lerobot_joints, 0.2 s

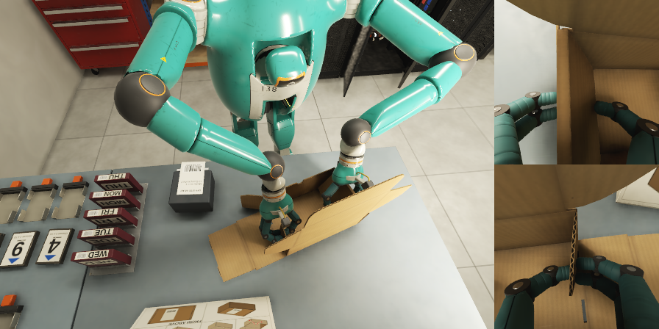R joints 98 45 -114 103 -131 48 10, 531 -128 29, 50 3 -87, 5 -100 0, 0, tips 0 -11 130, 12 6 130, -12 4 131. L joints 75 46 -84 108 -135 65 3, 493 79 28, 46 -11 -88, 3 -99 14, 45, tips 0 32 131, 12 -30 131, -12 -30 131. Torso joints 484. Base. Camera 690 -252 717, -52 12 -85, 27 96 -3
{"right_j1.pos": 97.6, "right_j2.pos": 44.9, "right_j3.pos": -113.9, "right_j4.pos": 102.6, "right_j5.pos": -130.6, "right_j6.pos": 48.0, "right_j7.pos": 9.6, "right_grip.pos": 0, "right_thumb_x.pos": 0.0, "right_thumb_y.pos": -10.7, "right_thumb_z.pos": 129.7, "right_index_x.pos": 11.5, "right_index_y.pos": 6.2, "right_index_z.pos": 130.4, "right_middle_x.pos": -11.5, "right_middle_y.pos": 3.9, "right_middle_z.pos": 130.7, "left_j1.pos": 75.2, "left_j2.pos": 45.5, "left_j3.pos": -83.8, "left_j4.pos": 107.7, "left_j5.pos": -135.4, "left_j6.pos": 65.3, "left_j7.pos": 3.5, "left_grip.pos": 36, "left_thumb_x.pos": 0.0, "left_thumb_y.pos": 32.1, "left_thumb_z.pos": 130.5, "left_index_x.pos": 11.5, "left_index_y.pos": -30.2, "left_index_z.pos": 130.7, "left_middle_x.pos": -11.5, "left_middle_y.pos": -29.9, "left_middle_z.pos": 130.5, "t1.pos": 484.3, "forward.pos": 0.0, "left.pos": 0.0, "turn_left.pos": 0.0}

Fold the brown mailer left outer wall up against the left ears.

{"right_j1.pos": 97.5, "right_j2.pos": 44.8, "right_j3.pos": -113.9, "right_j4.pos": 102.6, "right_j5.pos": -131.0, "right_j6.pos": 47.9, "right_j7.pos": 9.6, "right_grip.pos": 0, "right_thumb_x.pos": 0.0, "right_thumb_y.pos": -2.8, "right_thumb_z.pos": 126.4, "right_index_x.pos": 11.5, "right_index_y.pos": -5.7, "right_index_z.pos": 120.7, "right_middle_x.pos": -11.5, "right_middle_y.pos": -2.2, "right_middle_z.pos": 128.1, "left_j1.pos": 75.2, "left_j2.pos": 45.7, "left_j3.pos": -84.1, "left_j4.pos": 108.1, "left_j5.pos": -136.3, "left_j6.pos": 66.3, "left_j7.pos": 4.1, "left_grip.pos": 34, "left_thumb_x.pos": 0.0, "left_thumb_y.pos": 30.5, "left_thumb_z.pos": 130.7, "left_index_x.pos": 11.5, "left_index_y.pos": -29.4, "left_index_z.pos": 130.6, "left_middle_x.pos": -11.5, "left_middle_y.pos": -29.4, "left_middle_z.pos": 130.4, "t1.pos": 484.1, "forward.pos": 0.0, "left.pos": 0.0, "turn_left.pos": 0.0}
